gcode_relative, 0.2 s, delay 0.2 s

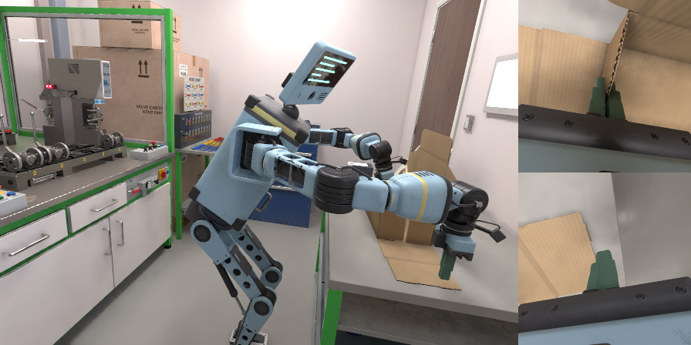R 603 -431 55, -1 0 -100, 2 -100 0, 0. L 580 142 71, 37 0 -93, 2 -100 0, 2. Base. Camera 252 -1210 485, -18 95 -26, 98 21 6

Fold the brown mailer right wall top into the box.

T1 G91 G1 X-0.7 Y0.6 Z-12.3 A0.0 B0.0 C0.0 S0.4
T2 G91 G1 X0.0 Y0.0 Z0.0 A0.0 B0.0 C0.0 S0.0
